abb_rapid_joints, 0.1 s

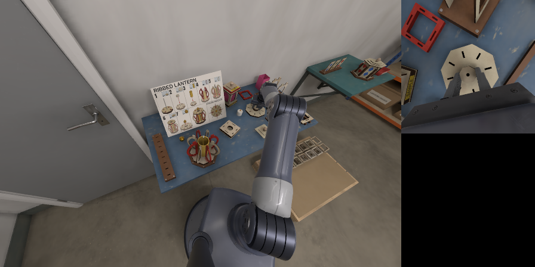R joints -4 74 36 -1 50 2, 782 44 32, 33 1 -94, 3 -100 0, 36. Torso joints 503. Base. Camera 9 178 717, 52 19 -83, 35 -94 0
MoveAbsJ [-3.6,74.1,36.0,-0.7,50.2,2.2], vmax, fine, tool0;
g_MoveTo 35.6;
Set_torso [503.2];
Set_base [0.0,0.0,0.0];

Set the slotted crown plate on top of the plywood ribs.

MoveAbsJ [-3.6,72.2,36.2,-0.7,52.0,2.2], vmax, fine, tool0;
g_MoveTo 0.1;
Set_base [-0.1,0.2,0.0];
